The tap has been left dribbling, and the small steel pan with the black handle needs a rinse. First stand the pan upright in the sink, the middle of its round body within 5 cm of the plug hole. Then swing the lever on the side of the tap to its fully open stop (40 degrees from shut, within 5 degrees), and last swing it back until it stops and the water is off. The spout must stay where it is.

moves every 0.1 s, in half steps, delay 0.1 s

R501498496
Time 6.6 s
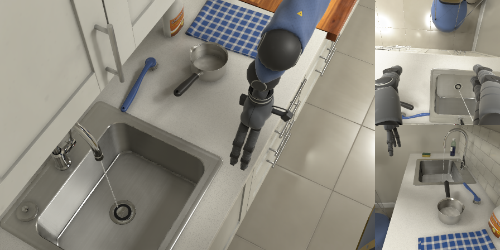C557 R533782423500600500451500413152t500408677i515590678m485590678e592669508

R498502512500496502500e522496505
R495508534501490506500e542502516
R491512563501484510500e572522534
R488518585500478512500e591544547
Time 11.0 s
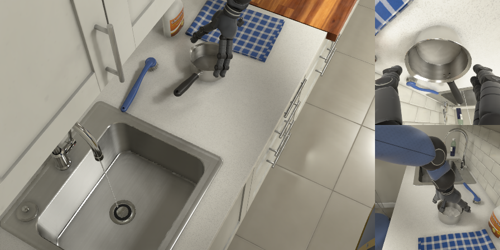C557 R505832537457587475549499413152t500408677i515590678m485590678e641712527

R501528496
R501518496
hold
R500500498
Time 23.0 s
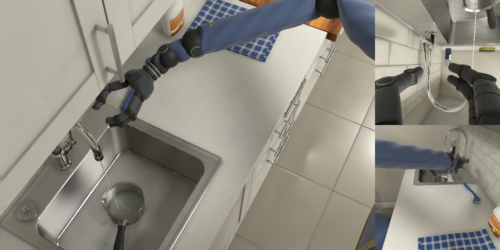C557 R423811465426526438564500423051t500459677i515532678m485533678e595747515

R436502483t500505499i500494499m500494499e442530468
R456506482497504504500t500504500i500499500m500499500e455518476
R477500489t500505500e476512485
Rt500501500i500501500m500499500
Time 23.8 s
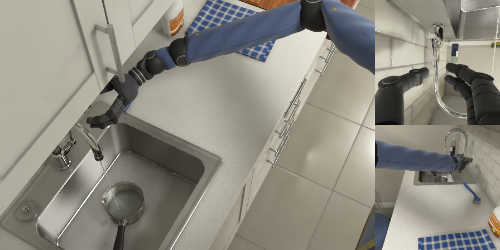C557 R411812463423521439562499422036t500469676i515528677m485528678e584754509

R501498496
R501498496
hold
R501496496
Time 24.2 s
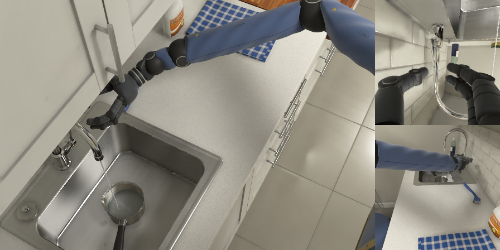C557 R411812463423521439562499422039t500468676i515530678m485530678e584754509

hold
hold
hold
hold
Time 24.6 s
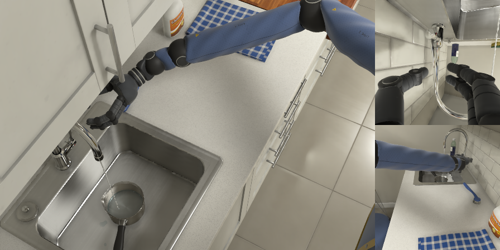C557 R411812463423521439562499421039t500468676i515530678m485530678e584754509

hold
hold
hold
hold
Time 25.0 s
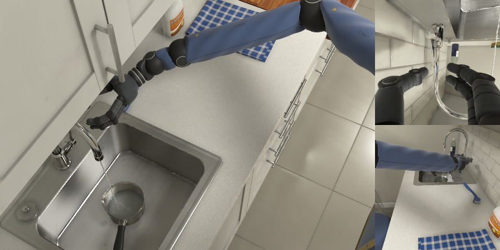C557 R411812463423521439562499421039t500468676i515530678m485530678e584754509

hold
hold
hold
hold
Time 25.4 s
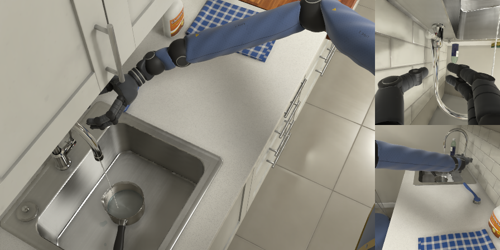C557 R411812463423521439562499421039t500468676i515530678m485530678e584754509

hold
hold
hold
hold
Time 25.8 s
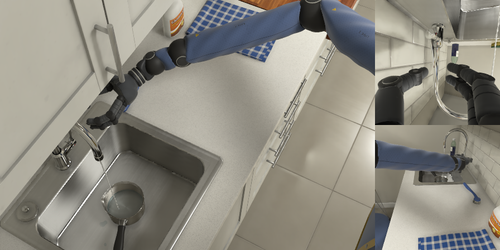C557 R411812463423521439562499421039t500468676i515530678m485530678e584754509

R491500491t500502500i500498500m500498500
R480504483t500504500i500496500m500495500
R465508475t500504500i500496500
R459512474t500504500i500496500m500495500
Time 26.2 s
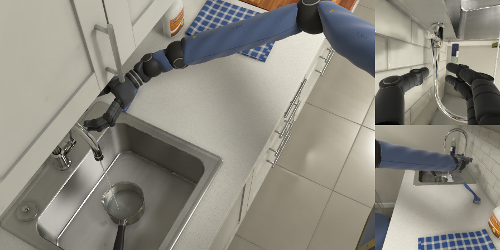C557 R408813460423520439562499422034t500471676i515528678m485527678e582755508

R456512470t500504500i500496500m500496500
R458512470t500502500i500499500m500499500
R464512469502502502500t500507498i500495499m500495499
R476512470503502505500t500501500i500499500m500499500
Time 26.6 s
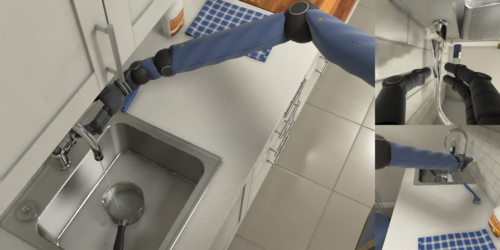C557 R399816455423520439562499422026t500475676i515524678m485524678e573758502

R495510477507502509500t500505499i500496499m500495499
R515506480509500511500t500509497i500494498m500493498
R525508483510500517500t500508497i500495498m500495498
R527510481513500522500t500501500i500502501m500504501
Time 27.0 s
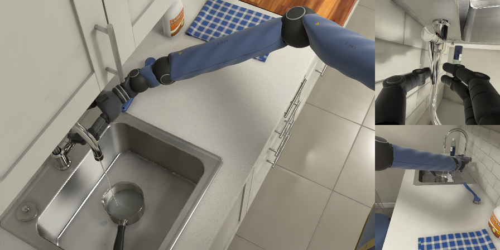C557 R398818451422518440562507422019t500476676i515519676m485517676e571760500

R527514481515500524500t500500501
R527516481515500526500i500504502
R527518481514500528500
R525520481514500528500t500507498e507532491
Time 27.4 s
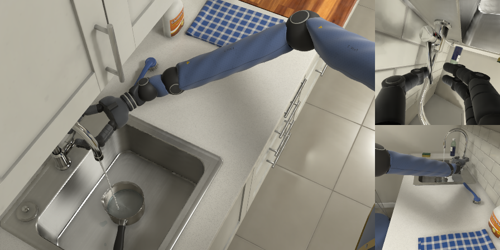C557 R403821449419510442558527423029t500470678i515522678m485522678e575765501

R521520483513500524500t500509497e502530488
R518518484511500520500t500510497
R516514488508500515500t500510497
R512512489506500513500t500510497
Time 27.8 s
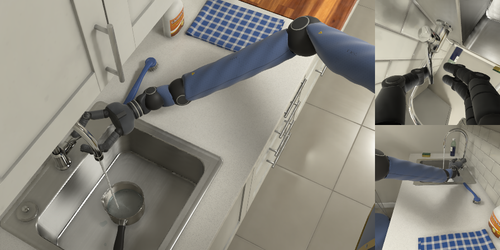C557 R406824447418502443553543426028t500472678i515522678m485522678e577770500

Rt500511496
Rt500512496
R509504493t500514496
Rt500514496
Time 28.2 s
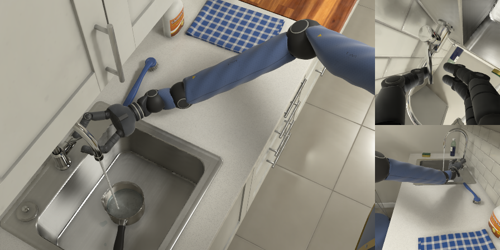C557 R406825447418499443550547427028t500471678i515522678m485522678e577772499

Rt500515495
Rt500516495
Rt500517495
Rt500518494
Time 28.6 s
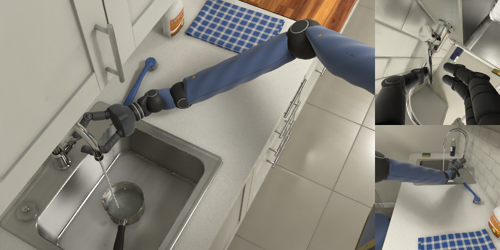C557 R406824447418499443550547427028t500471678i515522678m485522678e577772499

Rt500518494
Rt500519494
R509506491
R509506491t500520493
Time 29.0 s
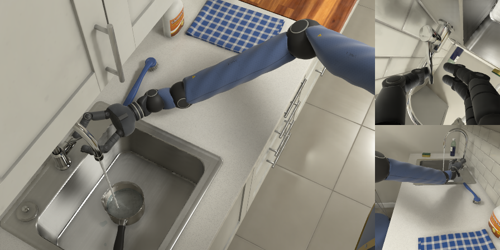C557 R406824447418499443550547427027t500473678i515522678m485522678e577772499

R507502495
R502498500
R501496510t500519492
R504496519t500517493
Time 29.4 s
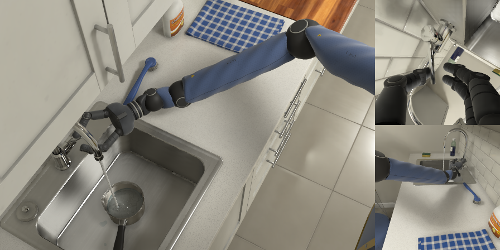C557 R405824448418499442551547427022t500478676i515522678m485522678e577772499

R504498527499500496500t500514494
R504500531495500491500t500511495
R495492524492500487500t500506497
R484484514491500481500t500498501
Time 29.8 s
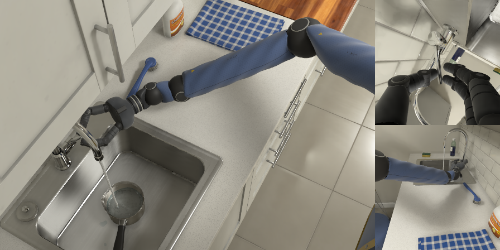C557 R405824453418501442553543426009t500491671i515522678m485523678e577771499

R478478511489500478500t500488505
R476478511487500476500t500486505m500492498
R476480515485500474500m500490498
R475480517484502472500t500495502m500489498
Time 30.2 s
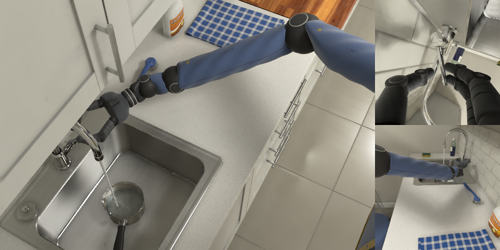C557 R401821455420509441559527424025t500479675i515524678m485530679e575767500

R475484517484502470500t500498501i500497500m500487498
R475486517484500470500m500486497
R474488517484500470500i500496499m500485496
R475492517486502472500i500495499m500485495
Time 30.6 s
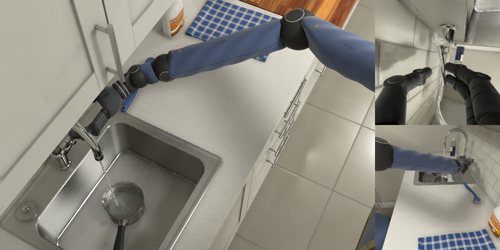C557 R396819458423518439562505422027t500476677i515525679m485528680e570762499

R480494515487502476500m500485495
R482494516489500478500
R486496512492500483500i500495499m500485495
R490496513495502489500
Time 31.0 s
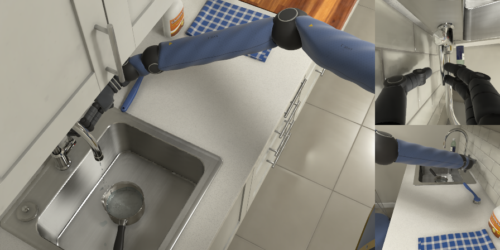C557 R392819459426525437562487422025t500476677i515524679m485525679e564758496

Ri500495499m500485495
Ri500494498m500484494
Ri500493498m500483494
Rm500482494
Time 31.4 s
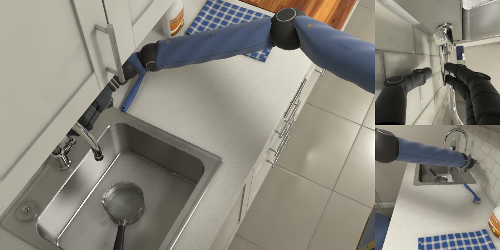C557 R392819460427527437561484422026t500476677i515525679m485526679e562757495

Ri500492498m500482493
Rm500481493
hold
Ri500491498m500480493
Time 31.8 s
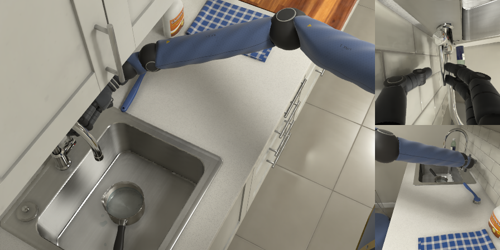C557 R392819460427527437561484422026t500476677i515525679m485526679e562757495

R499494508m500480492
R510494503i500491497
R524494503i500491497m500479492
R547486523
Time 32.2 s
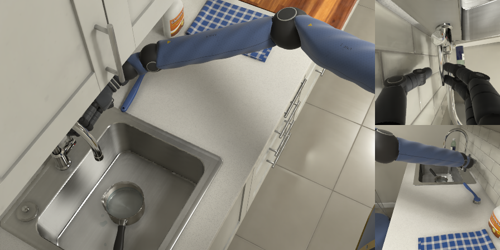C557 R393819459427527437561484422022t500476677i515520677m485522678e563757496

R573476542t500495500i500503500m500488494e564480547
R588462550501500504500t500486500i500518502m500503497e580476553
R596458539503498508500t500479500i500526502m500528505e586478552
R599456532506498513500t500482500i500524501m500533506e594484549
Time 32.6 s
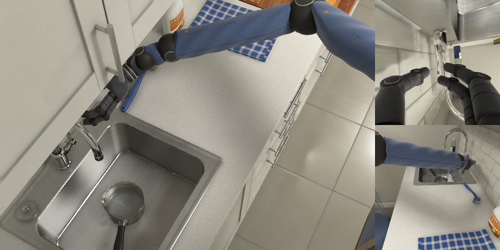C557 R408814468426526439560486421030t500467677i515526677m485514672e577753506

R599456528508498513500m500526504e601490544
R592458525506498513500e592488537
R578464521505498511500
R559474514505498509500
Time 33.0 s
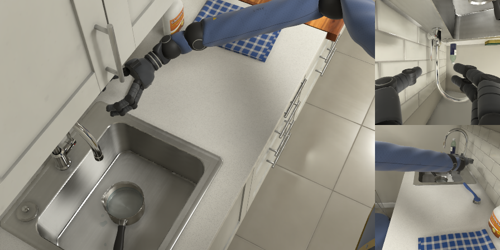C557 R427806474424523440561496421069t500453677i515545678m485544678e598748516

R539478509503498506500
R520488503501498504500
hold
hold
